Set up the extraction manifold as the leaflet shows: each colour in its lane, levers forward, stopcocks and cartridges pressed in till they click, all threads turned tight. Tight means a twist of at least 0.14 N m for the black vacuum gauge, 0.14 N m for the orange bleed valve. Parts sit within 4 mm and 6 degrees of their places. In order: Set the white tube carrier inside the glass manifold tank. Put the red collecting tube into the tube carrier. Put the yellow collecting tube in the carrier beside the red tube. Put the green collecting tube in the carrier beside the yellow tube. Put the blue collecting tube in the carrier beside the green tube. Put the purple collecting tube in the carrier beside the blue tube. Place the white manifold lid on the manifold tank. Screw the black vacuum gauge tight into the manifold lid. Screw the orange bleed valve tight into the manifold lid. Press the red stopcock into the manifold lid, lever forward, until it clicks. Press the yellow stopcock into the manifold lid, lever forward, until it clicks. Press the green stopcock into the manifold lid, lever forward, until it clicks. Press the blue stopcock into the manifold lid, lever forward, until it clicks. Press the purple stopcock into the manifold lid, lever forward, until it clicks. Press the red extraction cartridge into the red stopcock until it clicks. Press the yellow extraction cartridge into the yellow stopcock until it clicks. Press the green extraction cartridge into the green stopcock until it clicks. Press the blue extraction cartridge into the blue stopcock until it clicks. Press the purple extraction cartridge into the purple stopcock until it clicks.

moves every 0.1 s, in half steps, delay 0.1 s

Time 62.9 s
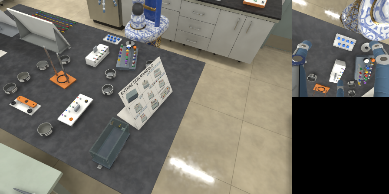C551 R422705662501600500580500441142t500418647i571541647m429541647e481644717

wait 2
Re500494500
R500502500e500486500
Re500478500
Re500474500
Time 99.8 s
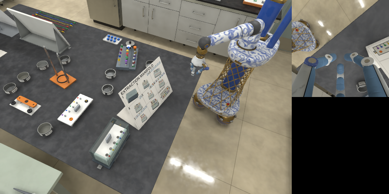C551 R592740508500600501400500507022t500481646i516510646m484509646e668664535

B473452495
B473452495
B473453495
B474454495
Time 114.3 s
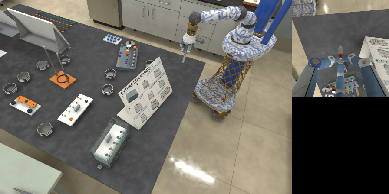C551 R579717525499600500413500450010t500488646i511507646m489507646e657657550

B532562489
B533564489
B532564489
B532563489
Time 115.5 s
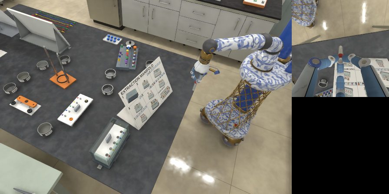C551 R587717458499600500409500458010t500488646i511507646m488507646e666657477

B510521496
B507514498
hold
B502501500
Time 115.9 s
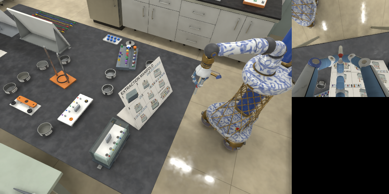C551 R587717452499600501409500458010t500488646i511507646m488507646e667657471

B503500500
B505500500
B508501500
B511501499
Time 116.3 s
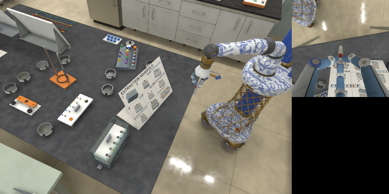C551 R585717451499600500409499458010t500488646i511507646m488507646e665657469

B514501499
B517501500
B519502500
B521502499
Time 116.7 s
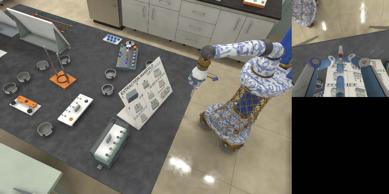C551 R580717447499600500409500458010t500488646i511507646m488507646e660657465

B523502499
B526502499
B528503499
B530503499
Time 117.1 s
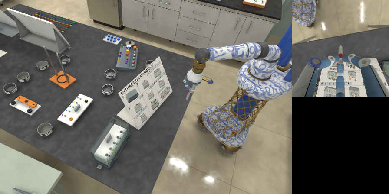C551 R571717441499600500409499459010t500488646i511507646m488507646e651657458

B532503499
B534503499
B536504498
B537504498
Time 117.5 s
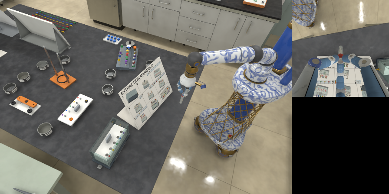C551 R559717432499600500409499459010t500488646i511507646m488507646e640657450

B538504499
B540504499
B541504499
B542504499
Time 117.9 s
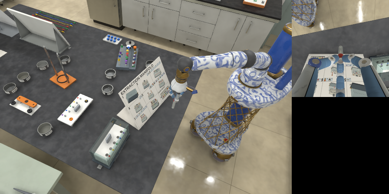C551 R546717422499600500409500459010t500488646i511507646m488507646e626657439

B543504498
Ri485493491m516493491 B544504498
B545504498
B545504499
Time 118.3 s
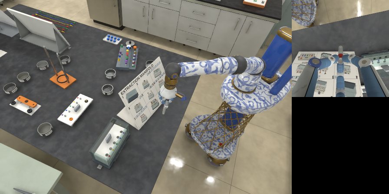C551 R531717411499600500408499460010t500488646i511507646m489507646e611657428

B545504499
B545505498
B545505498
B545504499
